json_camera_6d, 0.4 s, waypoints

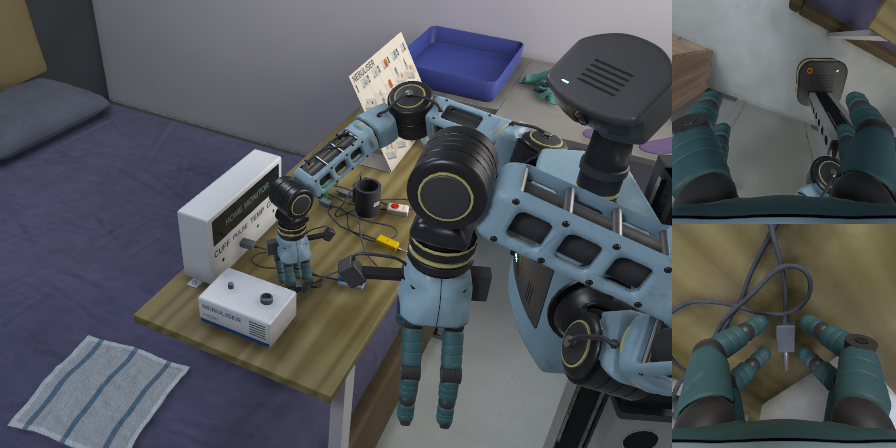R -91 125 1385, -2 80 60, 34 57 -75, 29, tips 18 -23 131, 19 22 131, -19 23 131, -19 -22 131. L 89 140 663, -4 81 58, 6 -58 81, 112, tips 19 66 131, 19 -66 131, -19 -66 131, -19 66 131. Base. Camera 932, 4 -81 -58
{"right": {"position": [-0.091, 0.125, 1.385], "rotation": [0.942, -0.186, 0.281, 0.336, 0.566, -0.753], "gripper": 0.029, "thumb": [0.018, -0.023, 0.131], "index": [0.019, 0.022, 0.131], "middle": [-0.019, 0.023, 0.131], "ring": [-0.019, -0.022, 0.131]}, "left": {"position": [0.089, 0.140, 0.663], "rotation": [-0.997, -0.067, 0.025, 0.059, -0.581, 0.812], "gripper": 0.112, "thumb": [0.019, 0.066, 0.131], "index": [0.019, -0.066, 0.131], "middle": [-0.019, -0.066, 0.131], "ring": [-0.019, 0.066, 0.131]}, "base": [0.000, 0.000, 0.000]}

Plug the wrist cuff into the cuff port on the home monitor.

{"right": {"position": [-0.068, 0.124, 1.395], "rotation": [0.942, -0.183, 0.283, 0.336, 0.567, -0.752], "gripper": 0.029, "thumb": [0.018, -0.023, 0.131], "index": [0.019, 0.023, 0.131], "middle": [-0.019, 0.023, 0.131], "ring": [-0.019, -0.023, 0.131]}, "left": {"position": [0.089, 0.139, 0.663], "rotation": [-0.997, -0.068, 0.025, 0.060, -0.580, 0.812], "gripper": 0.112, "thumb": [0.019, 0.066, 0.131], "index": [0.019, -0.066, 0.131], "middle": [-0.019, -0.066, 0.131], "ring": [-0.019, 0.066, 0.131]}, "base": [0.000, 0.000, 0.000]}
